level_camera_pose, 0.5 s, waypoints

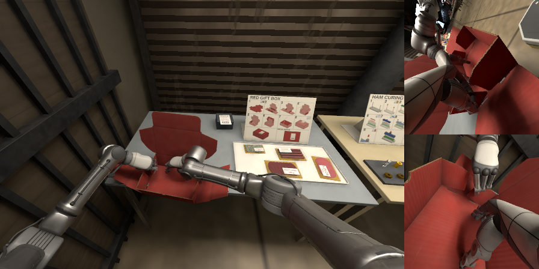R -134 712 481, -3 100 3, -89 -4 45, 102, tips 9 -8 133, 24 112 135, 9 109 137, -12 113 131. L -266 676 502, 9 87 48, -98 0 18, 0, tips 18 -43 122, 19 -57 124, 7 -49 66, -11 -47 60. Base. Head 5 41. Camera 729, 0 66 75, 100 0 0
R466678370497600503411496545102t500500500i500500500m500500500r500500500 L433669375509587548402500518000t500500500i500500500m500500500r500500500 B500500500 E500500

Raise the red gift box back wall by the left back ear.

R470681374499600501411498545097t500502500m495495501 L436671380509587548402500518001t501488496i502511494m500501502r500501500
